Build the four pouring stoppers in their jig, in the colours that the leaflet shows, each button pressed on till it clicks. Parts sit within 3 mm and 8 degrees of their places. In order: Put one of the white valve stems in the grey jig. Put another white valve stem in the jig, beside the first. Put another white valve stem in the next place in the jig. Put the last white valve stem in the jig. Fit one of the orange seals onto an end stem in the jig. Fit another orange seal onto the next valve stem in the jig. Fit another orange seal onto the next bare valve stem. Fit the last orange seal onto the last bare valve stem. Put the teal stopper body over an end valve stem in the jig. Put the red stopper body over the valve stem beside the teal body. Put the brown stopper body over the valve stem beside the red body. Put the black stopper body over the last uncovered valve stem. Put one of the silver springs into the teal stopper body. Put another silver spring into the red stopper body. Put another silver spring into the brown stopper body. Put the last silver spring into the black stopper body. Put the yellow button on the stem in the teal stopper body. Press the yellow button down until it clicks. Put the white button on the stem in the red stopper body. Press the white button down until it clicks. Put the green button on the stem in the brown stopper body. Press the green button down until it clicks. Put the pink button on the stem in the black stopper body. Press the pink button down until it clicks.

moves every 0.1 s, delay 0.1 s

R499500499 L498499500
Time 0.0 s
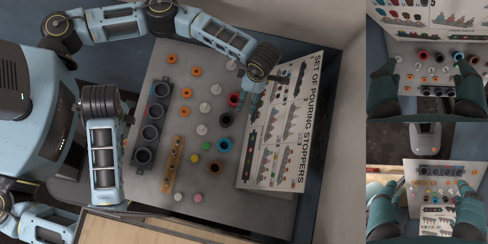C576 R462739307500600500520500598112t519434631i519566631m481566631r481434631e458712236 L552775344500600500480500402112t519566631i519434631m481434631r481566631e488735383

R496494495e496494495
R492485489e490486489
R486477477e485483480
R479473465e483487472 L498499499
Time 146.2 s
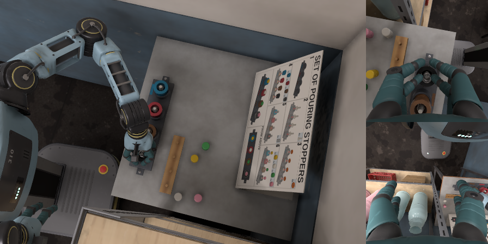C576 R416739241500600500517500599112t519434631i519566631m481566631r481434631e415718173 L468804297497590457400500507007t519512630i519489630m481484631r481516631e432769385

Lt500510501i500489501m500494500r500506500
Lt500508501m500493500r500507500
Lm500495500r500505500
hold
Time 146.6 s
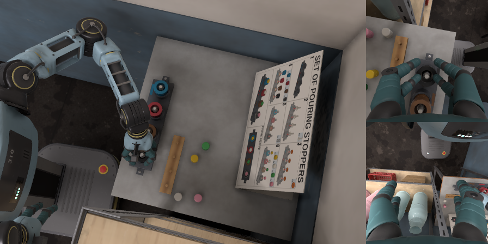C576 R416739241500600500517500599112t519434631i519566631m481566631r481434631e415718173 L468804297497590457400500507027t519522631i519479631m481478631r481522631e431769385

hold
Li500499500
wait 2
L505493499500498500500t500504500i500496500m500496500r500504500
L513487499500497500500
L529488499500494500500
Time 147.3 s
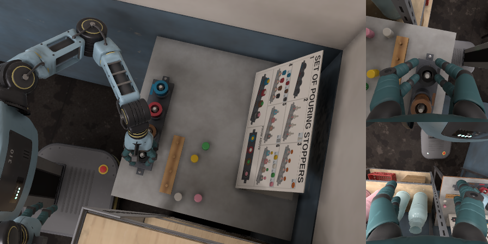C576 R416739241500600500517500599112t519434631i519566631m481566631r481434631e415718173 L470802297497590457400500506034t519525631i519475631m481475631r481525631e433768384

L544495499500493500500
L554503498500491500500t500501500
L558509498500490499500
L558513498500490499500
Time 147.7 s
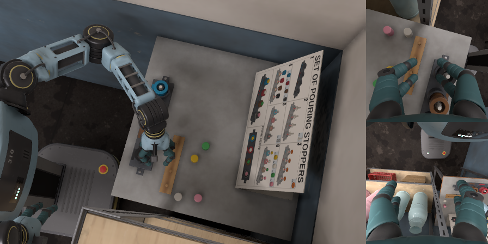C576 R417739241500600500517500599112t519434631i519566631m481566631r481434631e415717173 L487802296500590457400499496037t519527631i519474631m481473631r481527631e439769377

L557515499501490499500
L553516499501491498500
L548516499501491498500
L535516499500493498500
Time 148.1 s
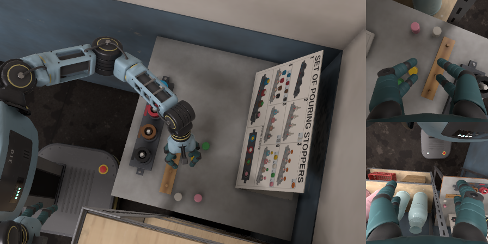C576 R417739241500600500517500599112t519434631i519566631m481566631r481434631e415717173 L506808295505591458401499486037t519527631i519474631m481473631r481527631e445769367

L523514500500495498500
L511511500
L504508501
L500504500500499499500
